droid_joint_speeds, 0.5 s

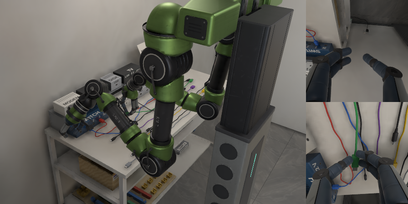R joints -12 0 109 -5 -68 -166, 516 -125 859, 0 8 -100, -100 0 0, 7, tips 0 -17 144, 12 6 145, -12 9 146. L joints -3 -4 129 -41 -99 -95, 493 275 971, 43 -1 -90, 1 100 0, 24, tips 0 21 145, 12 -20 147, -12 -20 147. Torso joints 642. Base. Camera -386 951 1764, 49 -70 -51, -81 -59 3

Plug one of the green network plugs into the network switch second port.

[-0.11, 0.07, -0.07, -0.27, -0.10, 0.44, 1.00, 0.000, 0.000, 0.000, 0.000, 0.000, 0.000, 0.000, 0.000, 0.000, 0.00, 0.00, 0.00, 0.00, 0.00, 0.00, 0.81, 0.000, 0.000, 0.000, 0.000, 0.000, 0.000, 0.000, 0.000, 0.000, 0.000, 0.000, 0.000, 0.000]
